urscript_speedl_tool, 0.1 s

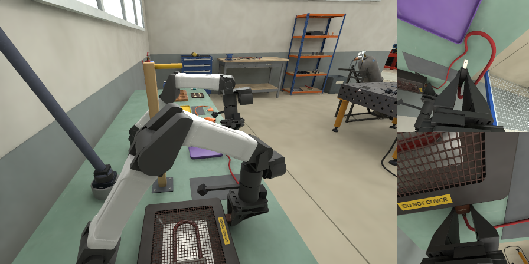R 97 493 393, 1 100 0, -14 1 99, 27. L 137 410 758, 11 93 -36, 93 3 36, 13. Camera 513, 0 44 90, 100 1 0

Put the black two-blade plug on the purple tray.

speedl(in_tool([0.007, 0.001, -0.002, 0.02, -0.06, -0.01]), a=5) # right
rq_move(197) # right
speedl(in_tool([0.000, 0.000, 0.000, 0.00, 0.00, 0.00]), a=5) # left
rq_move(226) # left
